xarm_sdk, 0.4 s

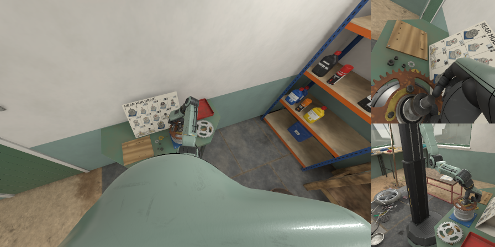R 621 -80 146, -3 -8 -100, 35 93 -9, 5, tips 22 39 129, 24 73 131, 8 53 88, -13 48 79. Base. Head -14 58. Camera 95 -17 993, 52 -13 -84, -24 -97 0
arm.set_servo_cartesian([621.4, -80.3, 145.9, -175.0, -0.1, 159.6])
arm.set_gripper_position(35)
arm.move_thumb(22.0, 39.2, 129.1)
arm.move_index(23.8, 73.4, 130.7)
arm.move_middle(8.3, 52.7, 87.8)
arm.move_ring(-13.2, 48.1, 79.4)
base.move(0.0, 0.0, 0.0)
head.move(-13.9, 57.7)

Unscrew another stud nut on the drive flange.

arm.set_servo_cartesian([622.4, -80.7, 145.2, -175.0, 0.0, 159.6])
arm.set_gripper_position(34)
arm.move_thumb(21.7, 38.6, 128.9)
arm.move_index(23.7, 73.3, 130.6)
arm.move_middle(8.3, 52.7, 89.8)
arm.move_ring(-13.2, 48.1, 79.6)
